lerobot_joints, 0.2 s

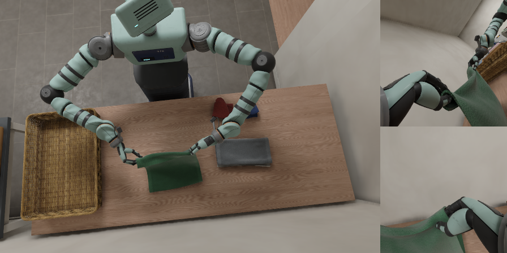R joints 68 70 -65 112 22 -25 148, 590 -113 213, 25 87 -42, 97 -23 10, 0, tips 13 36 103, 18 47 105, 3 45 104. L joints 105 75 -108 98 39 31 43, 586 136 253, 34 -61 -71, -34 63 -70, 0, tips 15 -35 103, 19 -48 105, 4 -46 104. Torso joints 213. Base. Camera 659 128 1186, -20 1 -98, 10 99 -1
{"right_j1.pos": 68.5, "right_j2.pos": 70.4, "right_j3.pos": -64.9, "right_j4.pos": 112.0, "right_j5.pos": 22.4, "right_j6.pos": -25.5, "right_j7.pos": 147.5, "right_grip.pos": 0, "right_thumb_x.pos": 13.4, "right_thumb_y.pos": 35.6, "right_thumb_z.pos": 103.1, "right_index_x.pos": 18.0, "right_index_y.pos": 46.6, "right_index_z.pos": 105.0, "right_middle_x.pos": 3.2, "right_middle_y.pos": 45.3, "right_middle_z.pos": 103.9, "left_j1.pos": 105.0, "left_j2.pos": 75.1, "left_j3.pos": -108.1, "left_j4.pos": 98.5, "left_j5.pos": 39.2, "left_j6.pos": 31.2, "left_j7.pos": 43.0, "left_grip.pos": 0, "left_thumb_x.pos": 14.8, "left_thumb_y.pos": -35.1, "left_thumb_z.pos": 102.8, "left_index_x.pos": 18.5, "left_index_y.pos": -48.4, "left_index_z.pos": 105.0, "left_middle_x.pos": 3.5, "left_middle_y.pos": -46.3, "left_middle_z.pos": 103.9, "t1.pos": 213.1, "forward.pos": 0.0, "left.pos": 0.0, "turn_left.pos": 0.0}

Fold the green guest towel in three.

{"right_j1.pos": 66.6, "right_j2.pos": 71.3, "right_j3.pos": -65.1, "right_j4.pos": 113.6, "right_j5.pos": 21.4, "right_j6.pos": -24.3, "right_j7.pos": 146.5, "right_grip.pos": 0, "right_thumb_x.pos": 14.9, "right_thumb_y.pos": 50.7, "right_thumb_z.pos": 96.3, "right_index_x.pos": 16.8, "right_index_y.pos": 34.5, "right_index_z.pos": 99.9, "right_middle_x.pos": 3.6, "right_middle_y.pos": 41.9, "right_middle_z.pos": 102.2, "left_j1.pos": 104.2, "left_j2.pos": 76.0, "left_j3.pos": -108.7, "left_j4.pos": 101.1, "left_j5.pos": 38.1, "left_j6.pos": 31.0, "left_j7.pos": 42.5, "left_grip.pos": 0, "left_thumb_x.pos": 14.9, "left_thumb_y.pos": -48.9, "left_thumb_z.pos": 96.8, "left_index_x.pos": 17.3, "left_index_y.pos": -37.3, "left_index_z.pos": 100.6, "left_middle_x.pos": 3.7, "left_middle_y.pos": -42.8, "left_middle_z.pos": 102.3, "t1.pos": 213.2, "forward.pos": 0.0, "left.pos": -0.2, "turn_left.pos": 0.0}
